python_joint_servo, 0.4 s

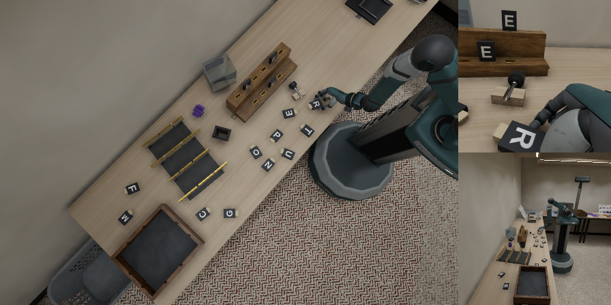R joints 78 53 136 -58 51, 187 -433 14, 53 -26 -81, -45 -90 0, 21, tips 15 21 124, 16 71 125, 6 44 68. Torso joints 672. Base. Camera 821 -410 1221, -14 -13 -98, -69 72 0
arm.servo_j([1.365, 0.924, 2.368, -1.020, 0.887])
arm.gripper.move(0.021)
arm.move_thumb(0.015, 0.021, 0.124)
arm.move_index(0.016, 0.071, 0.125)
arm.move_middle(0.006, 0.044, 0.068)
torso.move(0.672)
base.move(0.000, 0.000, 0.000)

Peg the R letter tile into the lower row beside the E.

arm.servo_j([1.357, 0.800, 2.412, -1.011, 0.801])
arm.gripper.move(0.006)
arm.move_thumb(0.014, 0.029, 0.123)
arm.move_index(0.016, 0.065, 0.124)
arm.move_middle(0.006, 0.044, 0.064)
